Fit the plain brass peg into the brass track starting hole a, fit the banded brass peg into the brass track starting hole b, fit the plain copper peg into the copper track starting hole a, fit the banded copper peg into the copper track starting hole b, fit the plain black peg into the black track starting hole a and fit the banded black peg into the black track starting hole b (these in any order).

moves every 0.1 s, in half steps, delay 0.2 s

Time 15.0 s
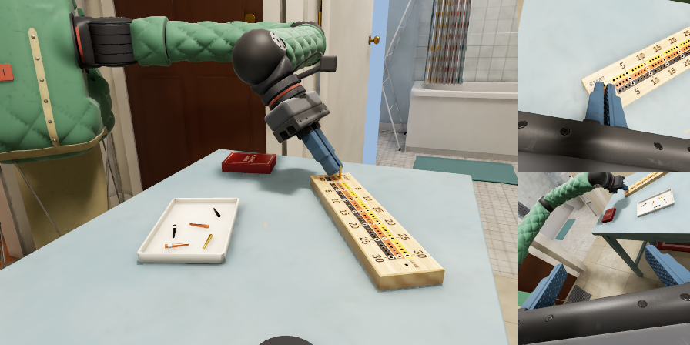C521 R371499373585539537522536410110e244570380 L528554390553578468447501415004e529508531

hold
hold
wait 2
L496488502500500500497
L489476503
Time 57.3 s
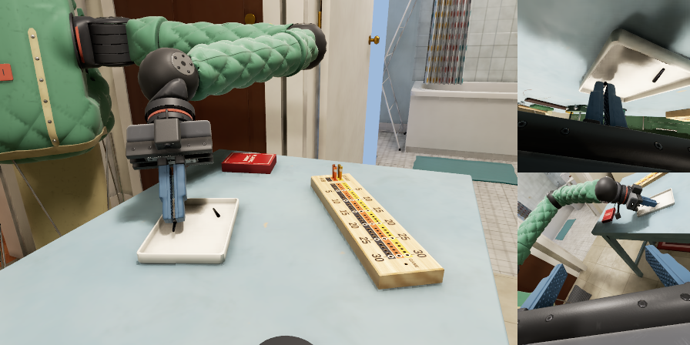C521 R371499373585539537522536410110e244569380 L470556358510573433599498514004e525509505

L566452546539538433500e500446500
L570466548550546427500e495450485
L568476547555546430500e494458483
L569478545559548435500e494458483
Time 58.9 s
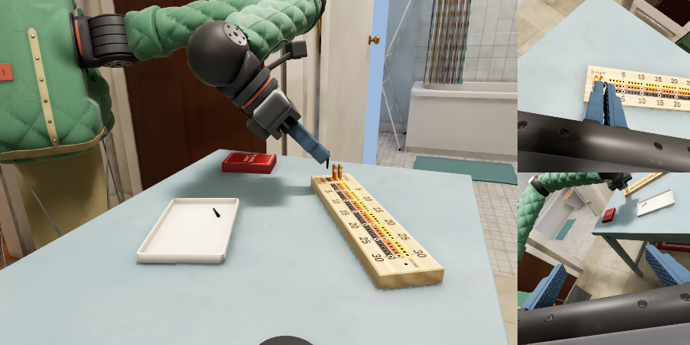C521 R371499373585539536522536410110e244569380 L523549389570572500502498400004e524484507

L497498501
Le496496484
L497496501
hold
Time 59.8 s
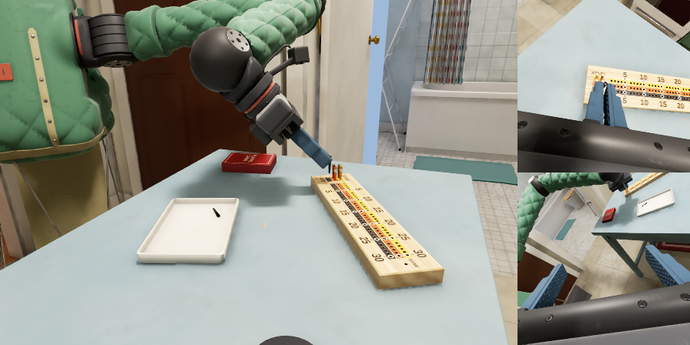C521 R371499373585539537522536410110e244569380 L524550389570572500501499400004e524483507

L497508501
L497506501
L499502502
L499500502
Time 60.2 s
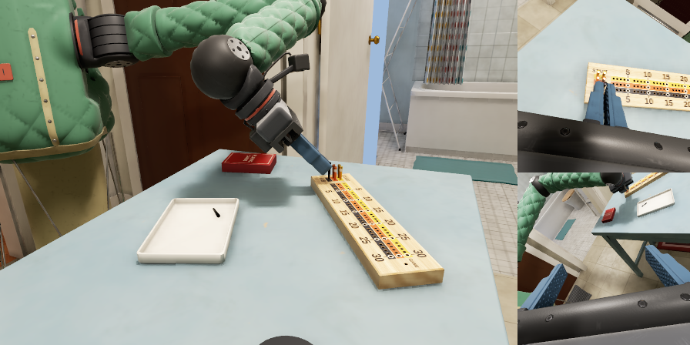C521 R371499373585539537522536410110e244569380 L523553389570572501501500400004e524484506

hold
hold
hold
L497502501
L497506501
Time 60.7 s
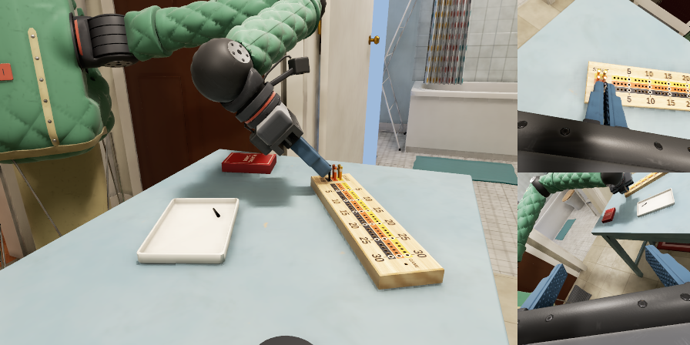C521 R371499373585539536522536410110e244569380 L523554389570572501501500400004e524485506

L497506501
L499504502
L499504502
L499504502
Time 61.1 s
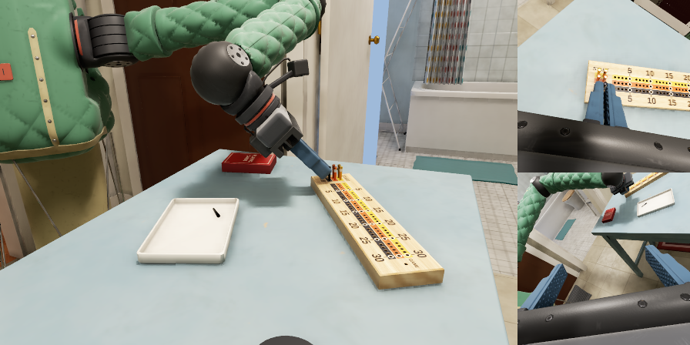C521 R371499373585539537522536410110e244569380 L523554389570571501501500400004e524485506

hold
hold
L497500501
L497496501
L497494501
L499492502500500500500
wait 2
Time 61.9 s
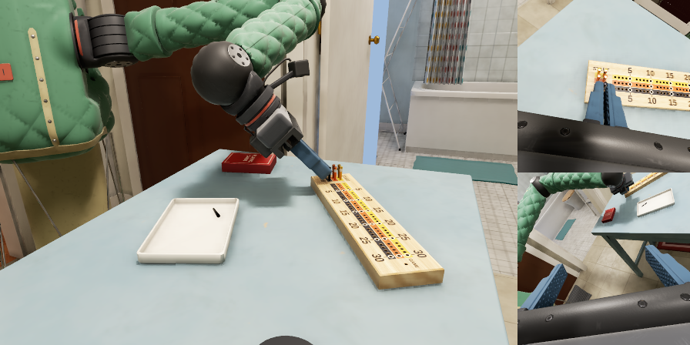C521 R371499373585539537522536410110e244569380 L523554389570572501501500400004e524485506

hold
hold
L497496501500500500515
hold
hold
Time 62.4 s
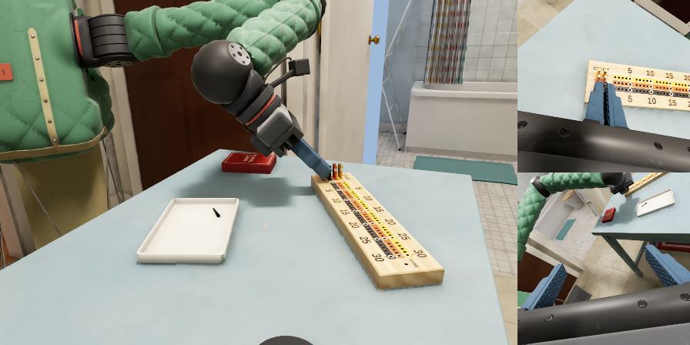C521 R371499373585539536522536410110e244569380 L524554389570572501501500400004e524485506

hold
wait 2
L492488502
L484474500
L461452491505504503500
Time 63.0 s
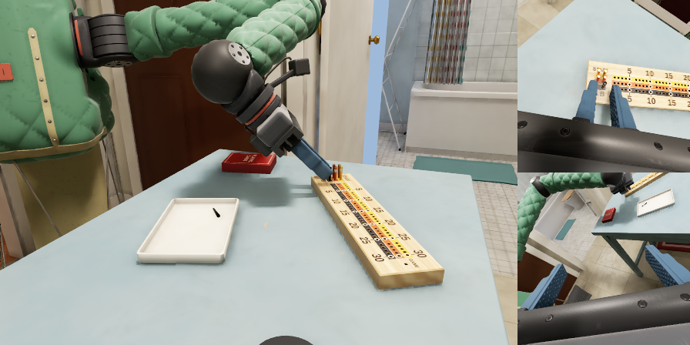C521 R371499373585539537522536410110e244569380 L524554389570572501501500400019e524485506

L437438482512512512500
L416448469526534527500
L409470461539556544500e484478456
L411490457543570553500e486490457
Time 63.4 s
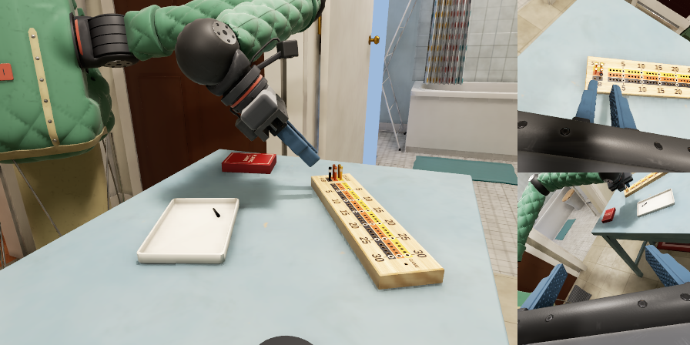C521 R371499373585539537522536410110e244569380 L514545386565576501495506400019e523480502

L417502456537576556500e487502458
L422514459529580557500e492518463
L428518460522578554500e493526461
L435532464512570547500e494538462
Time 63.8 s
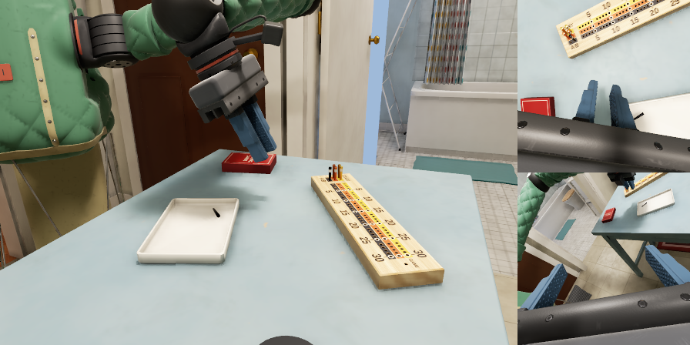C521 R371499373585539537522536410110e244569380 L498543378538593500448521417019e521479497

L444542469505558540500e495544465
L462548482502536524500e495540469
L480546491e495530476
L490530497499504502500e495518481
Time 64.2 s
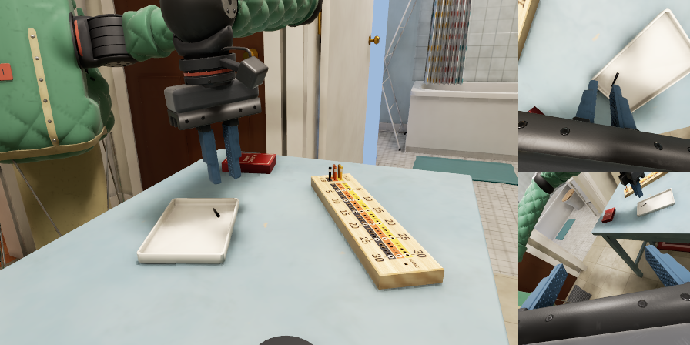C521 R371499373585539536522536410110e244569380 L483551370502600500409502459019e520486491

L496514500e496512486
Le496508486
hold
L499498502
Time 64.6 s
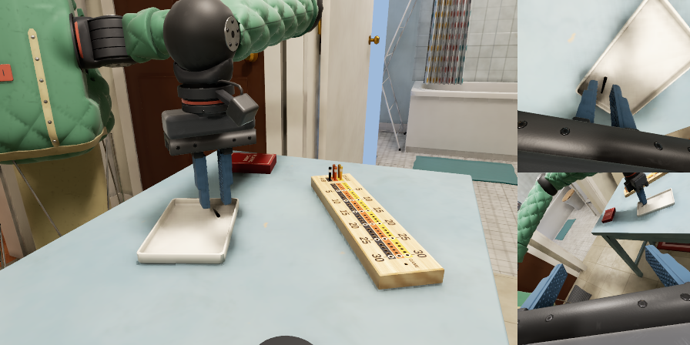C521 R371499373585539537522536410110e244569380 L482557369500600500407500463019e520488490

hold
hold
hold
L497500501
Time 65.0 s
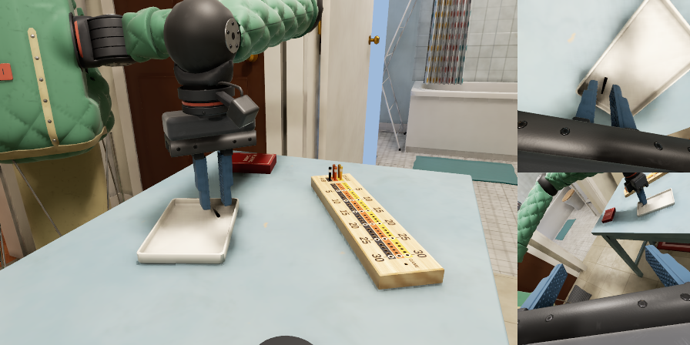C521 R371499373585539537522536410110e244569380 L482558369500600500407500463019e520488490

L497506501499500502500
L497510501
L497510501
L497506501
L499502502
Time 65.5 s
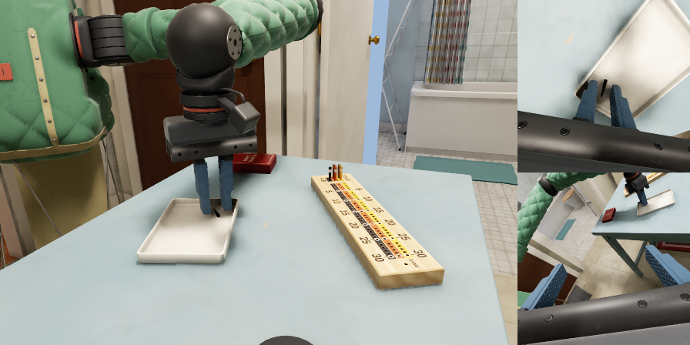C521 R371499373585539537522536410110e244569380 L482560369499600500407499463019e520489490

hold
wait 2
L497496501500500500481
hold
hold
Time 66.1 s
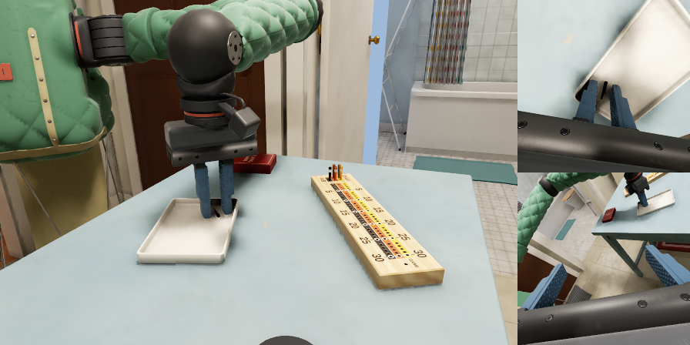C521 R371499373585539537522536410110e244569380 L482561369499600500407499463019e520490490

hold
hold
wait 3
L497492501
L497488501500496500500
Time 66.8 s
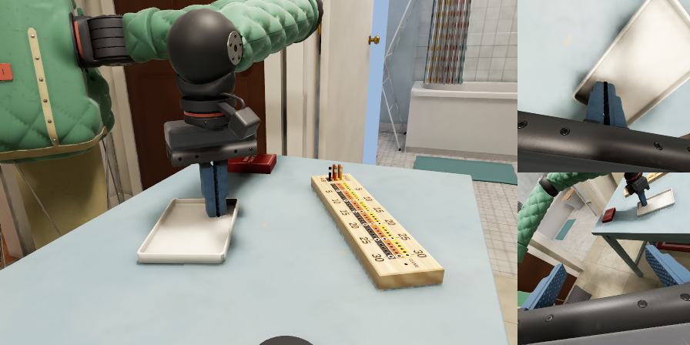C521 R371499373585539537522536410110e244569380 L482561369499600500407499463004e520490490

L497482501500476500500
L496480502501452498500e494490487
L496482502501426498500e493490484
L496488500501406498500e493492484
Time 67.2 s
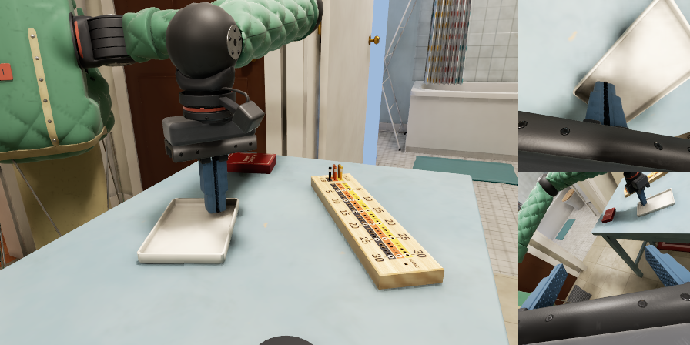C521 R371499373585539537522536410110e244569380 L482559369499600500412499452004e520489490

L497492498500398500500e493494484
L497494501500396500500
L496496502500396500500
L496498502501396498500
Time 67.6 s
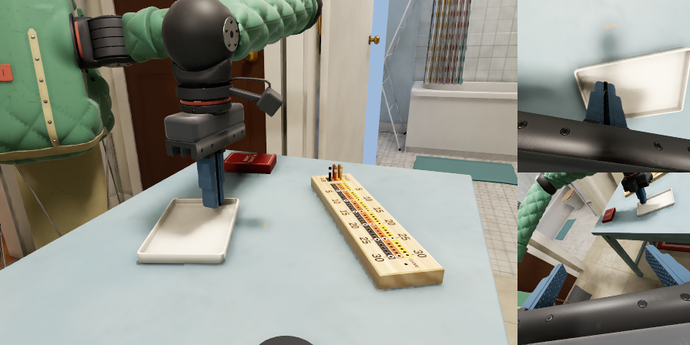C521 R371499373585539537522536410110e244570380 L481557369500600500471500404004e519486489

L497498501499396497500e495498485
L497498501498396499500
L497498501498402499500e495498485
L497502501500410500500
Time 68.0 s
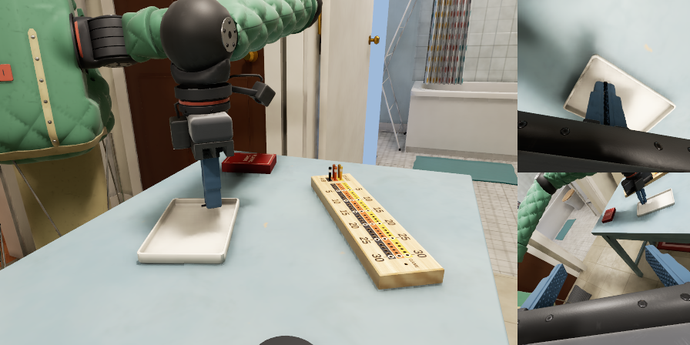C521 R371499373585539537522536410110e244569380 L481557369500600500545500411004e519485489

L496504500500422500500e492496482
L497506501500440500500
L497506501500464500500
L496510502500486500500
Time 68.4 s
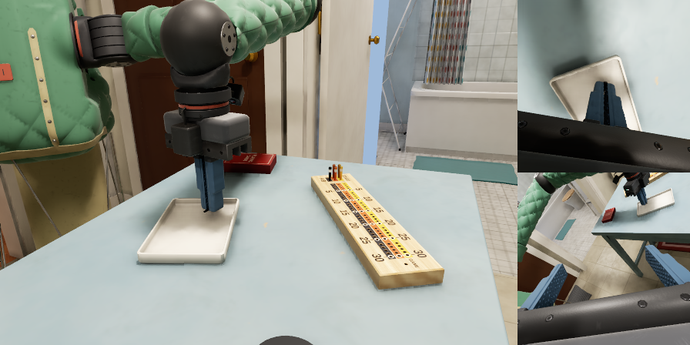C521 R371499373585539537522536410110e244569380 L481559369500600500586500449004e519484489

hold
L499502502
hold
hold
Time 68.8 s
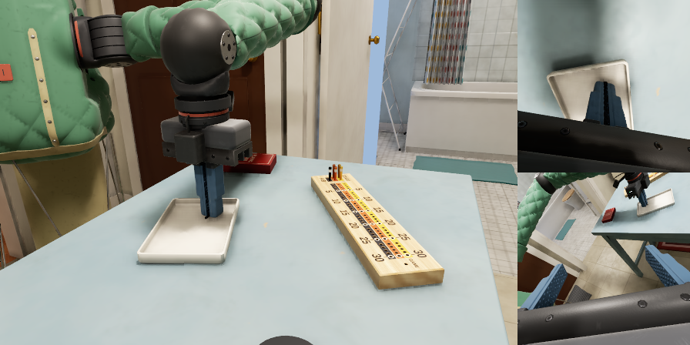C521 R371499373585539537522536410110e244569380 L481561369500600500589500455004e519485488

hold
L497496501500500500515
hold
hold
hold
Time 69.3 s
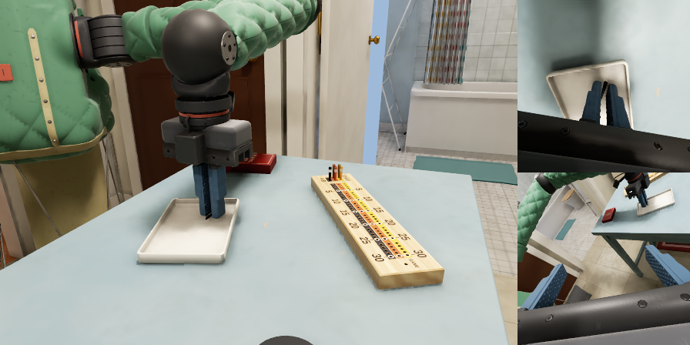C521 R371499373585539537522536410110e244569380 L481561369500600500589500455019e519485488

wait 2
L499492502495500501500
L499488502487500506500
L499486502465500517500
L497486501442502528500
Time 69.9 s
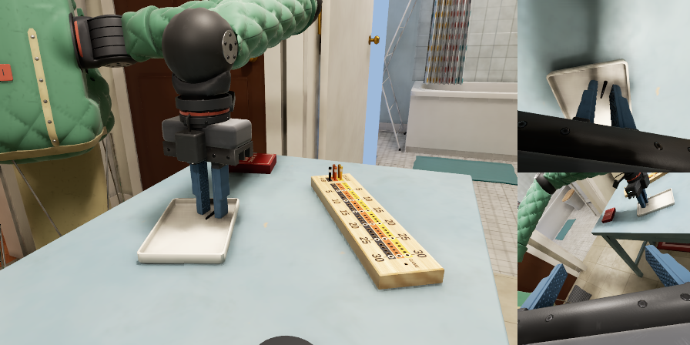C521 R371499373585539537523536410110e244569380 L481560369498600496589500455019e520485491

L500488504428502537500
R501496503 L500488504427502538500
L501492503436502534500e518556603
R498500499 L499492502450500526500
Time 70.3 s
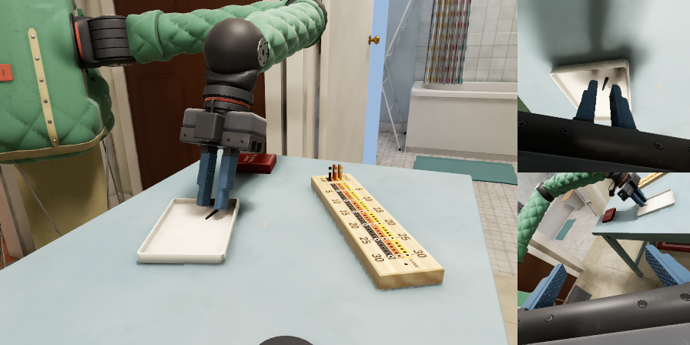C521 R371498373585539536522536409110e244569380 L481558369476585453589500454019e527497516

L497496501468500516500
R496498500 L497498501484500507500
L499496502494500503500
L499496502
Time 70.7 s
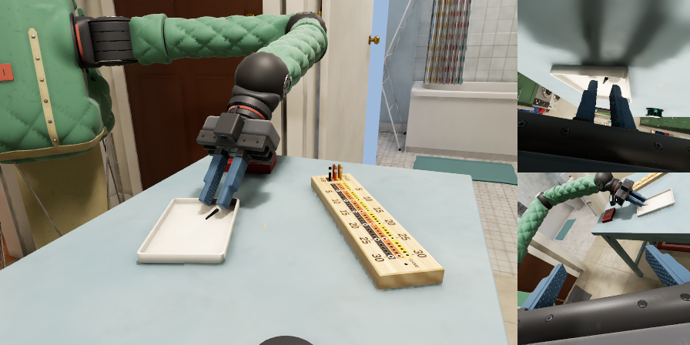C521 R371499373585539537522536410110e244570380 L481557369466568435588500453019e529502527

hold
hold
R497498501 L497498501
hold
L497498501
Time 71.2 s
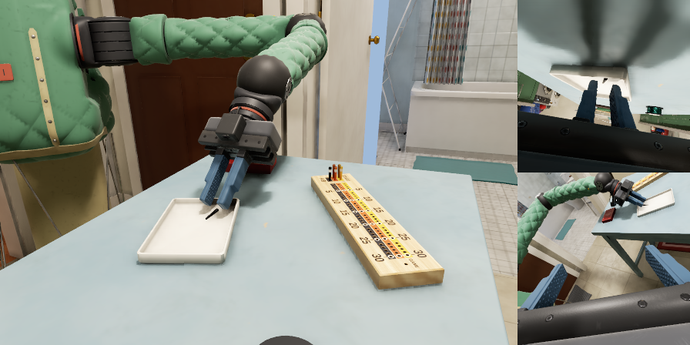C521 R371499373585539537523536410110e244569380 L481557369465566434589500453019e529503528

L496502500
L496506500
L497504501
L497500501
L496498502500502500500
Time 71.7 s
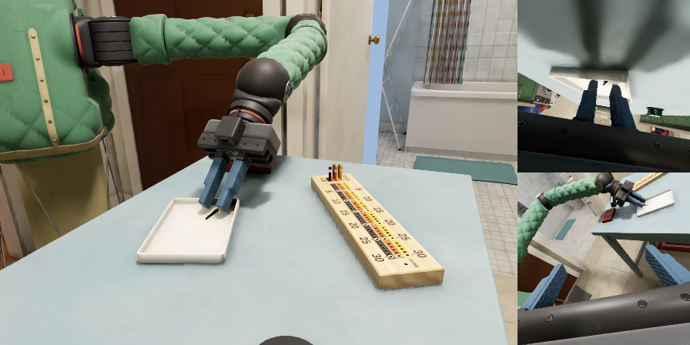C521 R371499373585539536522536410110e244569380 L481559369465566434588500453019e529503528

hold
L499496502
hold
L497496501500500500482
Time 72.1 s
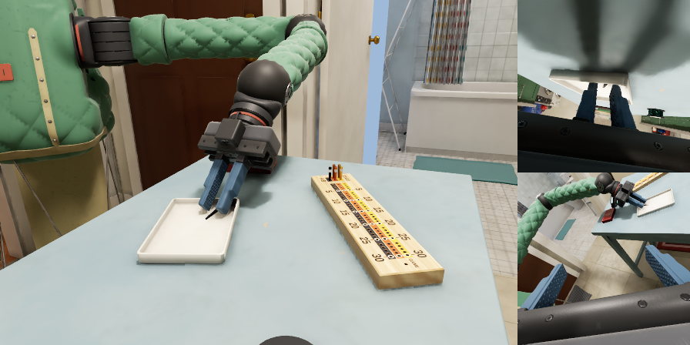C521 R371499373585539536522536410110e244569380 L481559369465566434588500453019e529504528

hold
hold
hold
hold
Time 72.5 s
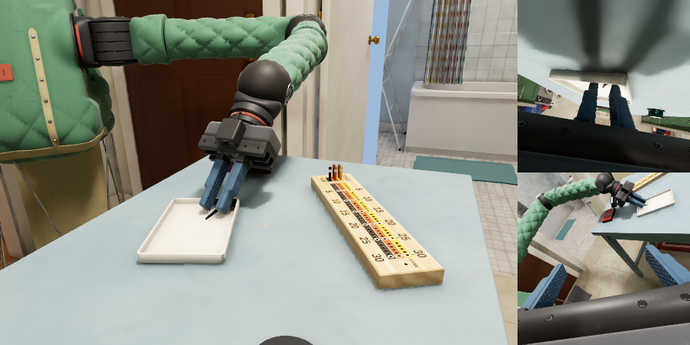C521 R371499373585539537522536410110e244569380 L481559369464566434588500453006e529504528

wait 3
L499486502
L501474503499500497500
L515450511497506485500
L529434522496514467500
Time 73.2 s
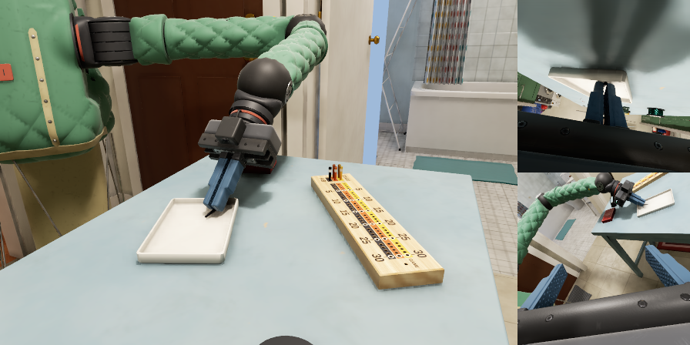C521 R371499373585539537522536410110e244569380 L481558369465566434588500453004e529504528

L544436532494526443500
L551452536493536422500e498472511
L555466537499544411500e499474509
L556474535504548410500e499480502
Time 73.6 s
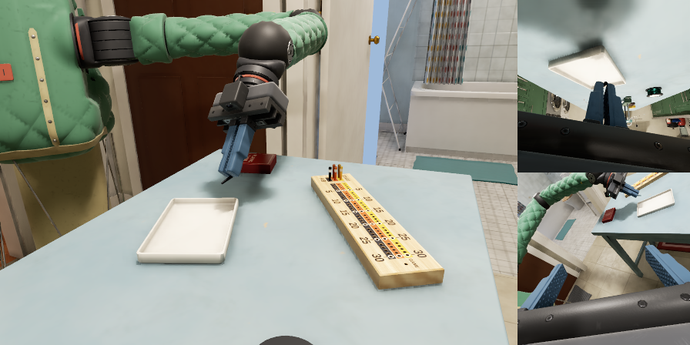C521 R371499373585539536522536410110e244569380 L489546375480574435572466439004e529498534

R497498501 L556482535510550411500e498480499
L553484536515550414500
L553486536524550415500
L552490535531550419500
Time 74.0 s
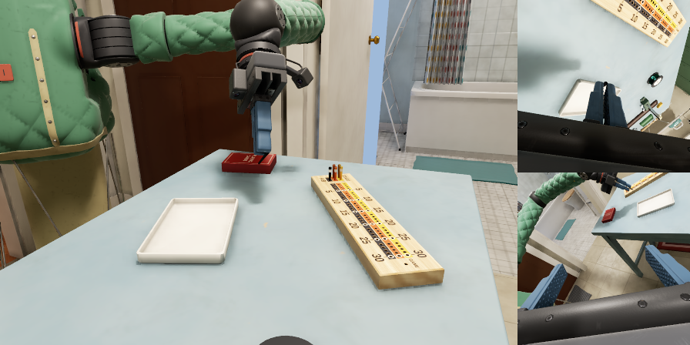C521 R371499373585539537522536410110e244570380 L500542381505580441522441422004e529495536

L553496533538550423500
L555502532542550425500e499482478
L555512530541544438500e499486478
L550522525535534451500e499494481
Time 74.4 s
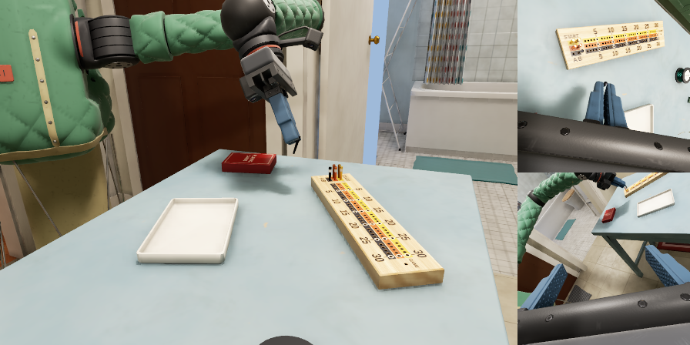C521 R371499373585539537522536410110e244570380 L514541389536581454455472415004e529491536

L540534514522520471500e500504484
L527534504510508487500e500506484
L513524501
L502510501
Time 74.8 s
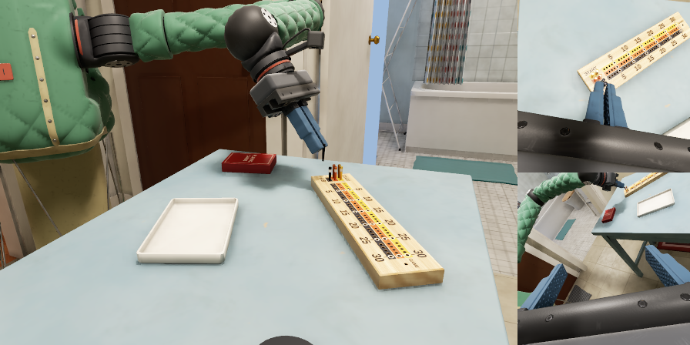C521 R371499373585539537522536410110e244569380 L522547392548578460438498422004e529491536

L497500501
hold
hold
L499500502498498499500
L499504502498498496500
